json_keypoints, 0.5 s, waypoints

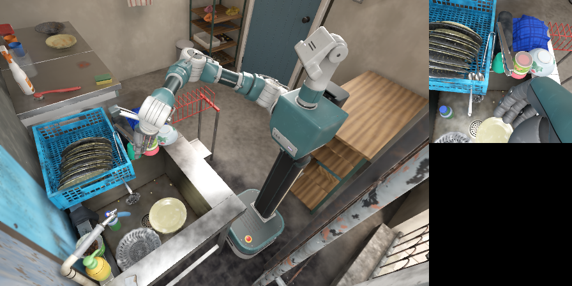R 631 -185 628, 40 20 -89, -28 -91 -32, 34, tips 15 22 124, 21 71 125, 4 72 125, -12 72 122, -27 74 109. Base. Camera 712 338 1251, -41 -52 -75, -84 53 9
{"arm": {"points": [582.5, -208.7, 735.7, 638.5, -160.9, 637.2, 623.6, -209.8, 619.7], "thumb": [14.7, 22.4, 124.5], "index": [20.9, 71.3, 125.1], "middle": [4.1, 71.5, 124.8], "ring": [-12.4, 72.1, 121.7], "little": [-27.5, 74.0, 109.2]}, "base": [0.0, 0.0, 0.000]}

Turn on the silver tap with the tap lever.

{"arm": {"points": [583.2, -210.3, 734.9, 639.1, -162.4, 636.3, 624.3, -210.9, 619.0], "thumb": [14.6, 22.8, 124.6], "index": [20.9, 71.4, 125.1], "middle": [4.1, 71.6, 124.9], "ring": [-12.5, 72.3, 121.8], "little": [-27.4, 73.8, 109.2]}, "base": [25.2, -62.8, 0.139]}
